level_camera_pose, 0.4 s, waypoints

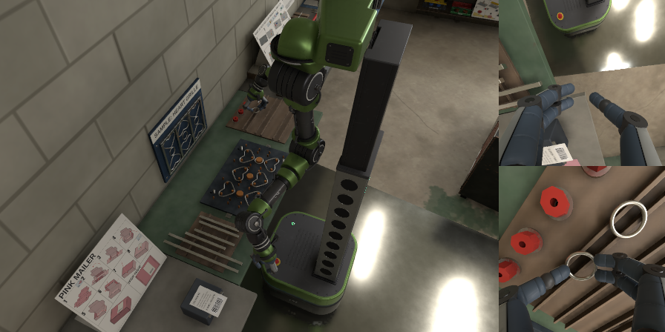R -16 1382 1566, 0 100 0, 91 0 42, 31, tips 0 -24 128, 12 23 130, -12 24 130. L 8 1291 610, 0 100 0, 71 0 -70, 22, tips 0 20 146, 12 -19 147, -12 -19 147. Base. Camera 2211, -3 76 65, 100 4 0
R496846642500600500591500542031t500500500i500500500m500500500 L502823402500600500571500430022t500500500i500500500m500500500 B500500500

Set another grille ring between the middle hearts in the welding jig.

R493839601498600499577502563016t500513494i500490496m500491496
